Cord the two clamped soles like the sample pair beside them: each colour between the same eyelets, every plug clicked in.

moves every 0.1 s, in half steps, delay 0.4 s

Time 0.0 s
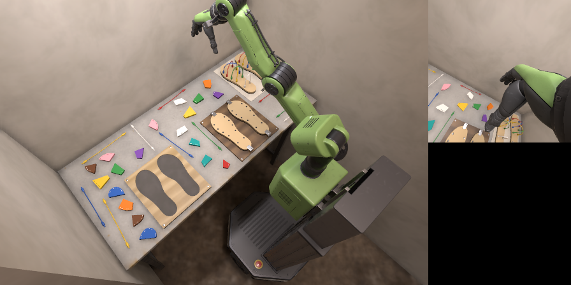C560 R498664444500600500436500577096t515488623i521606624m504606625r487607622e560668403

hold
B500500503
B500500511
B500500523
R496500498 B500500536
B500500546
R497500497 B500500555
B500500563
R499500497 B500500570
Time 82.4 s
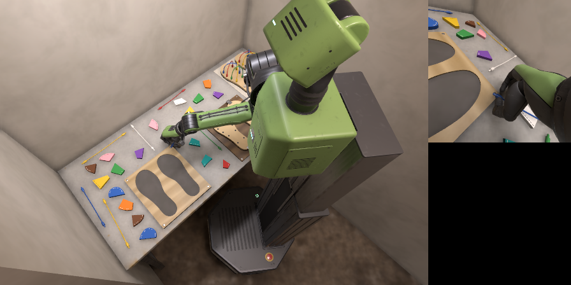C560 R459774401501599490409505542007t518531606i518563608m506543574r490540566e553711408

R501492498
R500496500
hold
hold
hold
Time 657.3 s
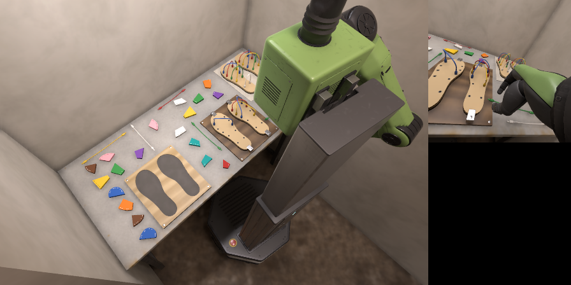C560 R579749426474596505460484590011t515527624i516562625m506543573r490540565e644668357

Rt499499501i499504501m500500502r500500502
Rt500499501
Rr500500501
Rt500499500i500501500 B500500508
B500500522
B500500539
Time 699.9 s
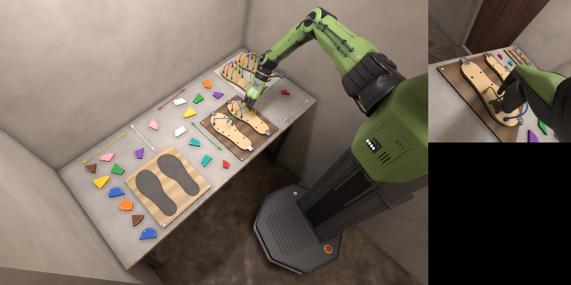C560 R553759449491599493451489413008t515531624i515563625m507544574r490540566e596652455

R503478499493496497500
R502490501496498498500
hold
R500500500
hold
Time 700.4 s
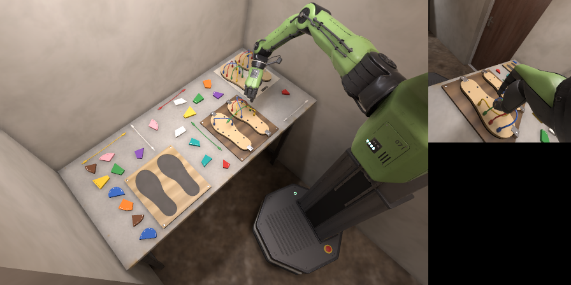C560 R553747449499597476458478412008t515531624i515563625m507544574r490540566e592649455

R501502494t500499500i500501500
R505510476498502499500
R510520454497504497500
R512530426496506498500
R511536406496508500500
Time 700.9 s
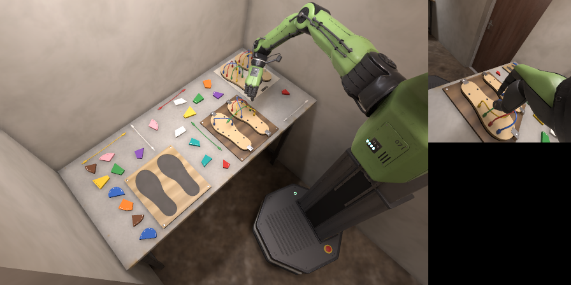C560 R553746449500597474459477412008t515531624i515563625m507544574r490540566e591649455

R504534396495510502500
R496530395495512506500
R483522393498514510500
R474514393500518513500
R465508395501520518500
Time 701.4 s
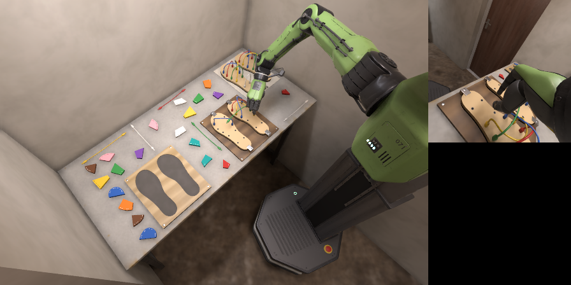C560 R555754429499596471453474416009t515530624i515563625m507544574r490540566e596652455

R456502400502522521500
R447496405503524521500
R440490411504526520500
R434486414504528520500
R431480415504530520500
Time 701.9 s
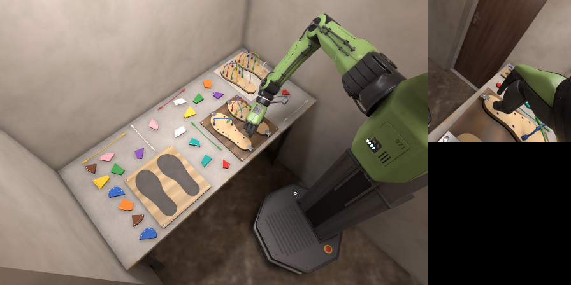C560 R547758401481594472444467424009t515530624i515563625m507544574r490540566e606663452

R430478417505530518500
R430476417505530513500
R434478414505530509500
R438480410503526503500
R453484416500520500500
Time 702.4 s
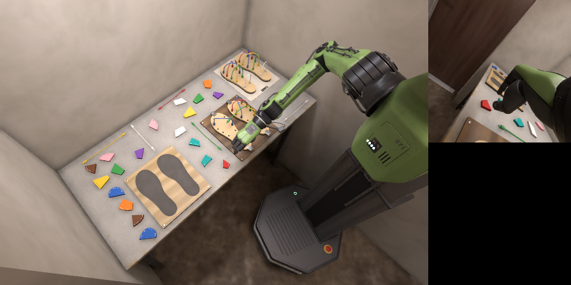C560 R529753379459590484433458439009t515530624i515563625m507544574r490540566e617685439

R468486432499512497500
R483492457499506497500
R492496474498504499500
R498498490498502499500
R500500496
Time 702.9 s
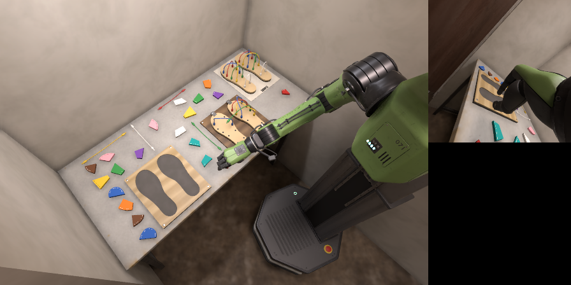C560 R515748357454589495422457454009t515530624i515563625m507544574r490540566e618708409

hold
R500500500
hold
hold
R501500503
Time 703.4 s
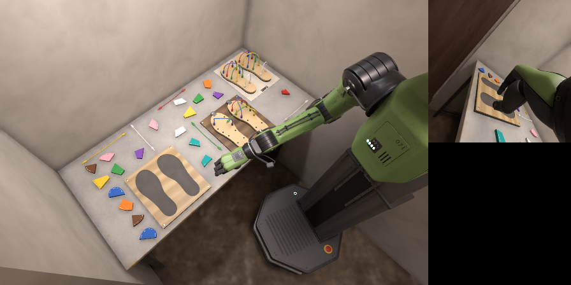C560 R513747354455589495421457455009t515530624i515563625m507544574r490540566e617711404

hold
hold
hold
B500500497
B500500489
B500500476
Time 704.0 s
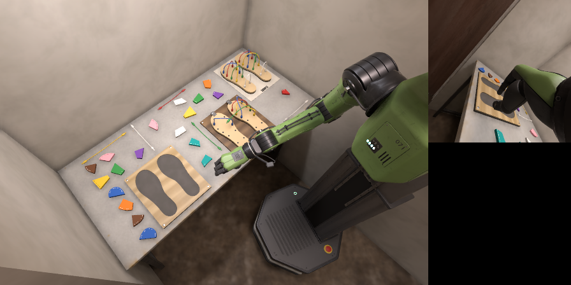C560 R513747354454589495421457455009t515530624i515563625m507544574r490540566e617710405

R501500503 B500500462
B500500451
B500500442
R502500501 B500500434
B500500427
B500500424
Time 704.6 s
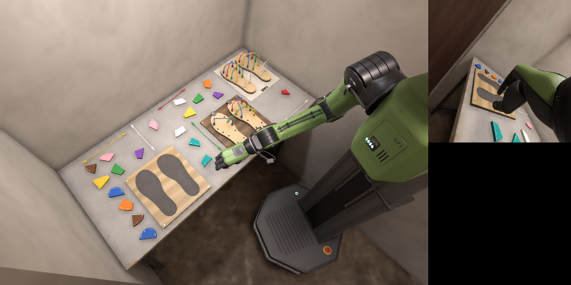C560 R515747365454589499418457462009t515530624i515563625m507544574r490540566e624710407

R499500502 B500500422
B500500422
B500500423
B500500429
B500500435
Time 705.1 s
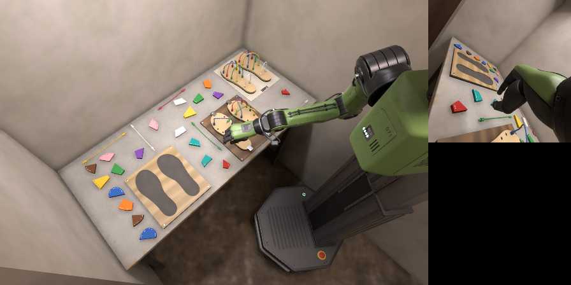C560 R526747396455589510411457484009t515530624i515563625m507544574r490540566e642710409

B500500444
R499500497 B500500454
B500500466
B500500478
R498500499 B500500490
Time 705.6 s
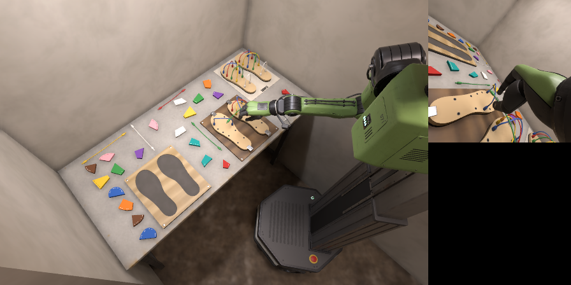C560 R544747424460589522410457508009t515530624i515563625m507544574r490540566e660710406

R496500498
hold
hold
hold
hold
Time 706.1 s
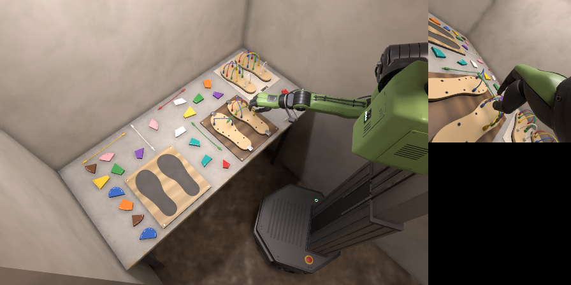C560 R552747432462589525411457516009t515530624i515563625m507544574r490540566e664710404

R483504494499502502500
R462508487497502503500
R442512482497502503500
R434516481497502503500
R440514481497502503500
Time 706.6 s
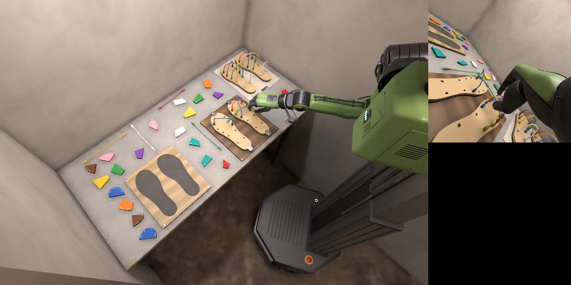C560 R551748432462589525411457517009t515530624i515563625m507544574r490540566e663711403

R452510484497500503500
R467506489
R479504493
R487504494
hold
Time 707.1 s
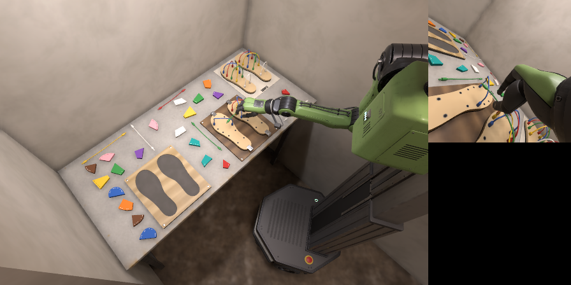C560 R536751427460589523413455520009t515530624i515563625m507544574r490540566e647716394

R498500499
R500500500
hold
hold
hold
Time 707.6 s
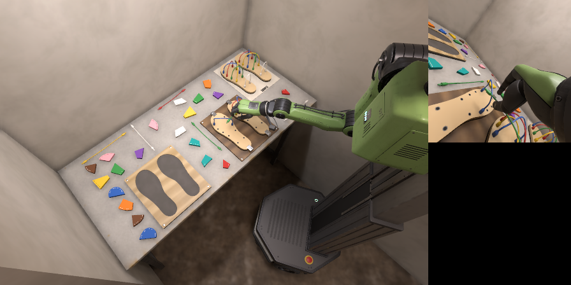C560 R532752426459588523413455520009t515530624i515563625m507544574r490540566e644717393

R497500501491504500500
R497502501484510501500t501504499i501496499m500500499r500500499
R497504503477514502500t501501500i500499500m500499500r500500501
R496504505471516502500t501503499i500497499m500500499r500500499
R493502506469518501500t500506499i500495499m500500497r500500497
R493502506469520501500t501508498i501493498m500500497r500500497
R492502507471520502500m500500497r500500497
R492502507471520502500t499495502i499505502m500500502r500500503
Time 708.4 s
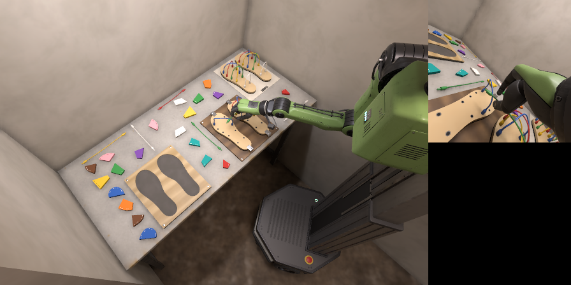C560 R532753426460590514415457532006t515532624i516561625m507543574r490540566e642717394

R492500507471522502500t499493502r500500503
R494502508471522502500
R492510507475520502500m500500502
R491514505479516502500
R490512502488510501500
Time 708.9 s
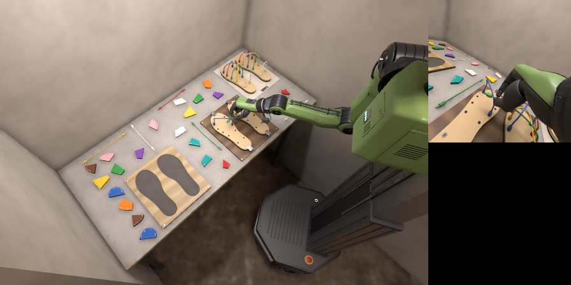C560 R530753427459591495424469558000t515536623i516558625m507544572r490540564e639717397

R494512499
R496508498500500500500
hold
hold
Rt500504500i501495500
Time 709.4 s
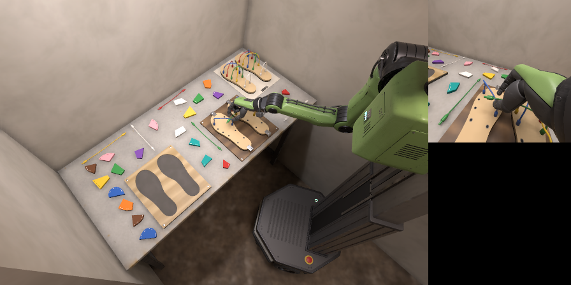C560 R527756428457589485434480572006t515532624i515562626m507544575r490540566e636717397

Rt500505500i501494500
R500500500i501494500
Rt500504500i501494499
Rt500504500i501494499
Ri500495499
Rt500504500i500495499
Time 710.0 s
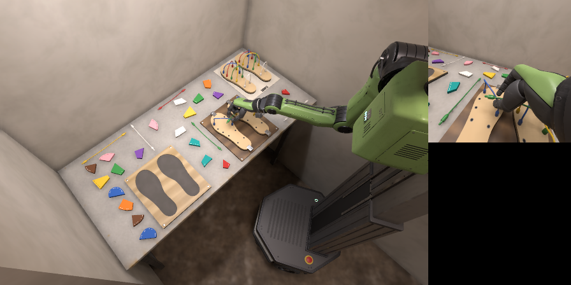C560 R527757428457589485434480572000t515535624i516558626m507544575r490540566e636717397

Rt500505500
Rt500506500i501494499
Rt500507499
Rt500508499i501495499
Rt500506498i501493498m500500499
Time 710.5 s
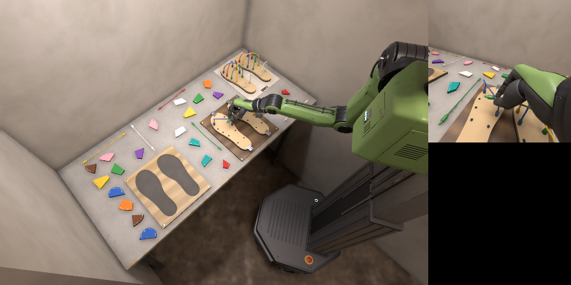C560 R527757428457589485434480572000t515538625i516554626m507544575r490540566e636717397

Rt501511496i502489496m500500497r500500498
Rt501514495i503485495r500500497
Rm500500497
Rm500500497r500500497
Rm500500497r500500497
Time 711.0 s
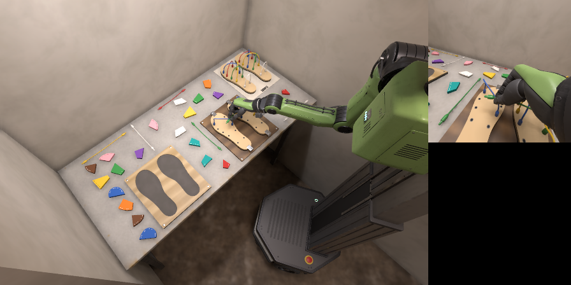C560 R527757428457589485433480572000t515540626i516555626m507544574r490540566e636717397

Rt499512496i500489496m500500497
Rt498509497i499492497m500500497r500500497
Rr500501498
hold
Rr500501501
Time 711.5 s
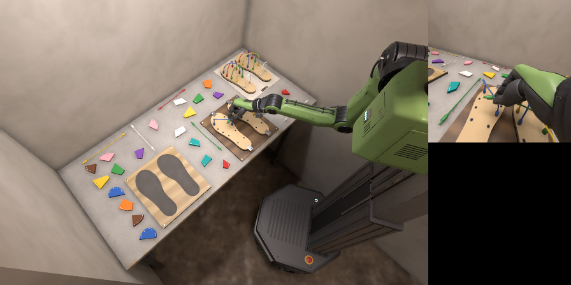C560 R527757428457589485433480572000t517539626i519554626m507544569r490540561e636717397

Rm500500501
hold
R498500499
Rt500509497i501490497
Rm500500499
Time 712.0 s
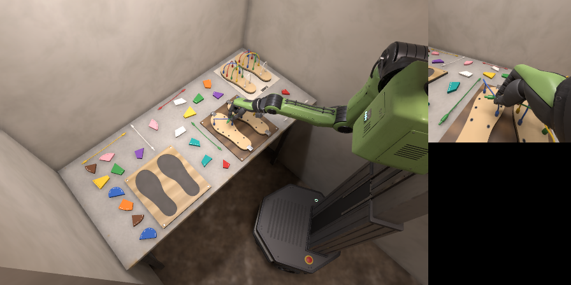C560 R527757428457589485433480572000t515540625i516555626m507544567r490542560e636717397

Ri502490497r500500499
hold
Rt501511497i502490497
R500498500t500511497
R502494501m500501499r500500499
R503490503
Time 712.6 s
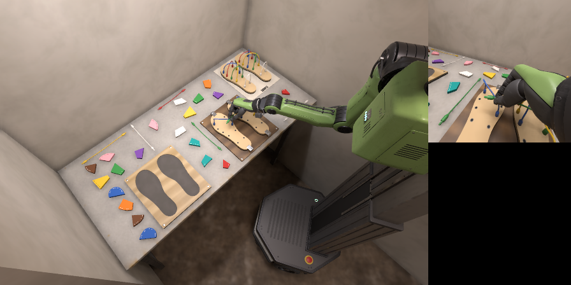C560 R527757428457589485433480572000t515539625i517554626m507544567r490542559e635717397

R503486503t500512496i501489496r500501499
R503486503m500500499
R502490501r500501499
R502494501500500500500m500500499
Rm500500499
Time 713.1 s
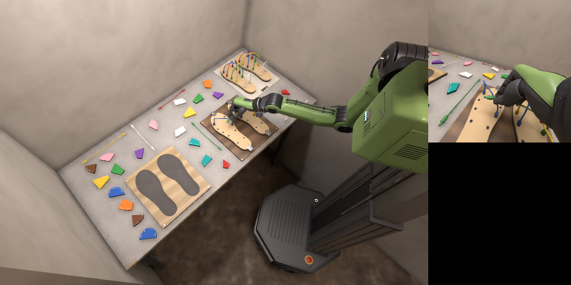C560 R527755428457589485434480572000t516539626i517554626m507545566r490542558e636717398

hold
hold
R509500486503496493500
R521498474505490485500
R534498465508486477500
R543500460510482474500
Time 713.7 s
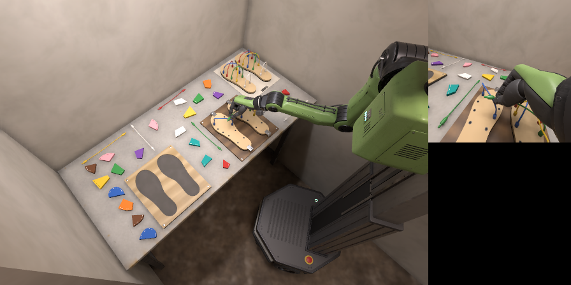C560 R528753428457589485434480572000t515540625i516554626m507545564r490543557e636717398

R544512463511478472500
R538524469510478469500
R528532478509478471500
R517532486507480475500
R510526492507484481500
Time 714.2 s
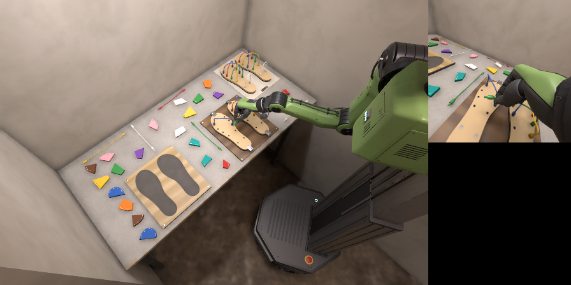C560 R536753421474596487423488563000t515540625i516554626m507545564r490543557e639717393

R504516495505486485500
R502508496503490488500
R499502497501494494500
Rt500506498i501493498m500500502r500499502
Rt500497499i500502499m500500506r500499505
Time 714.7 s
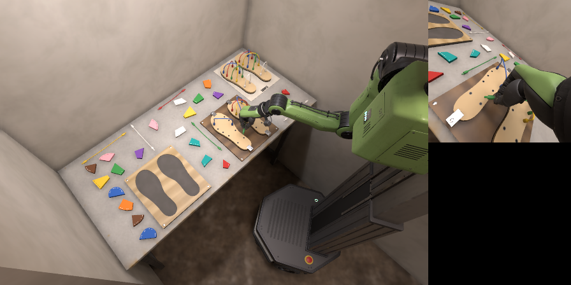C560 R543761417498600492412502547000t515540625i516554626m507545564r490543557e636717391

R502500501500500500500t500491499i499509499m500498508r500499505
Rt500490499i499510499m499499508r500499506
R500500500t500491499i499509499m499499504r500499505
Rt500496500i500504500m500501502
Rt500499500i500501500
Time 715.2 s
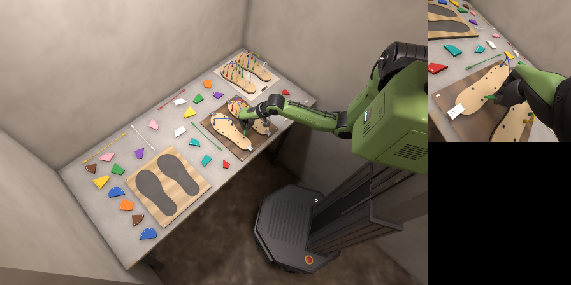C560 R543762417503600493410506544000t515538625i516555626m507544568r490542560e635717391

hold
hold
hold
hold
hold
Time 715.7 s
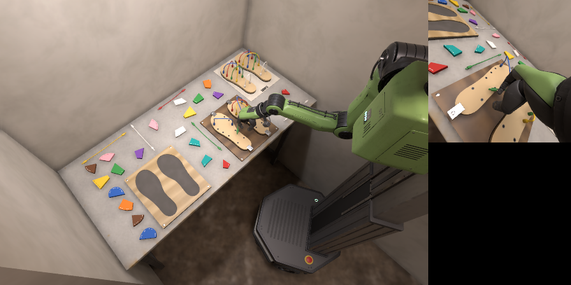C560 R543762417503600493410506544010t515529624i516564625m507544574r490541566e635717391

R503498503503500508500t500503500i500497500
R504496506506500516500t500504499i500497499m500500499r500500499
R506496507508500526500t500502500i500498500m499500500r500499500
R503496508512498532500t500502500i500498500
R498496508513496535500t500506499i500495499m500500498r500500498
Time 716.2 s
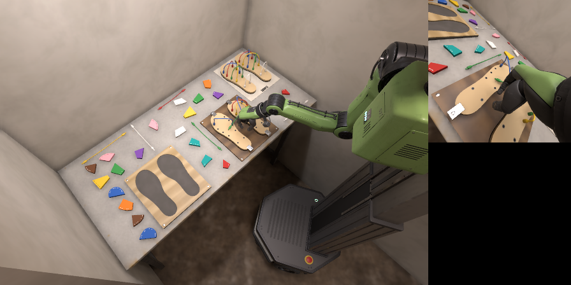C560 R543762417502600493410505544010t515529624i515564625m507544574r490541566e636717391

R495496506514494535500t499500500i499500500m500499500r500501500
R494496504515492534500t500504499i500496499m500500499r500501499
R492496503518492533500t500497501i500503501m500500501r500500501
R488498503518492533500m500500501
R485502504521492532500
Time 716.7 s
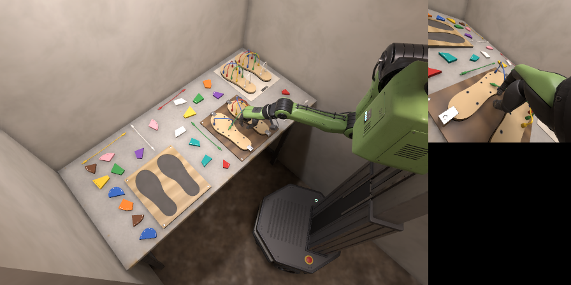C560 R543760419476597502412478542001t515535624i516559624m506544573r490540565e648716390

R478508505524492529500
R473510505526492525500
R473510505520494518500
R479510503515496511500
R484506501510498507500
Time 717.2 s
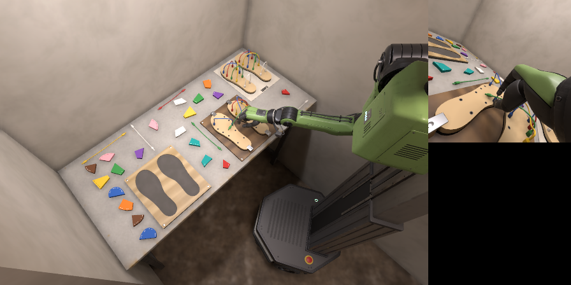C560 R539760421449585515420447528004t515533624i516561625m506543574r490540566e651716389

hold
hold
R500500500
hold
hold
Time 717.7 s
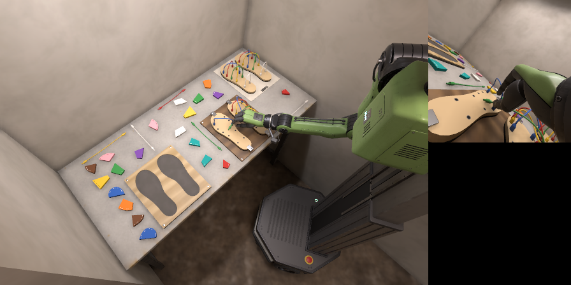C560 R533762422438574525427434516005t515533624i516561625m506543574r490540566e646717388

R494508504494502504500
R490516508490502508500
R486520511488502508500
R486520511490502507500
R488516508
R492510503
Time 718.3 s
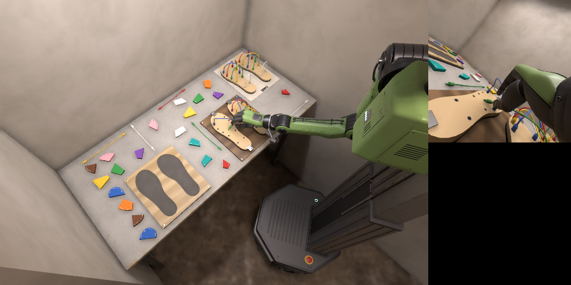C560 R531763423436573523429432519005t515533624i516561625m506543574r490540566e644717389

R495504502
R497502501
R500502500498500499500
R500502500t500499500
R500502500500500500500t500505500i500496500
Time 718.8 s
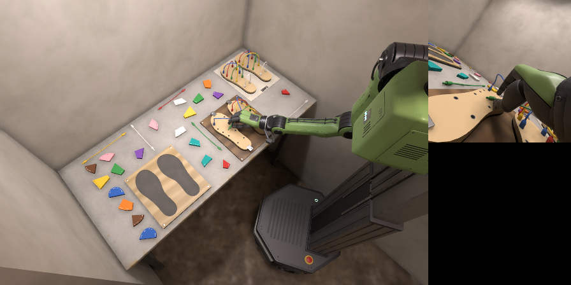C560 R529767424434572520431431523004t515533624i516561625m506543574r490540566e640717391

Rt500504500
Rt500504500i500496500
Rt500504500i500495500
Rt500504500
Rt500504500i501495500
